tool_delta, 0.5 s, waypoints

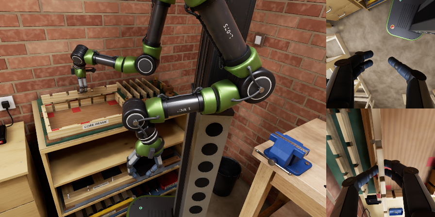R -428 530 1094, 0 100 -1, 53 -1 -85, 5, tips 0 -10 144, 12 12 146, -12 12 146. L -36 543 509, -20 98 -4, 96 21 17, 32, tips 0 25 145, 12 -24 146, -12 -24 146. Base. Camera 1513, 3 49 87, 100 -7 0

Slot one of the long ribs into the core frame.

R500546521497500500495t500527484i500473485m500474486 L500500500500500500501t500500500i500500500m500500500 B500500500
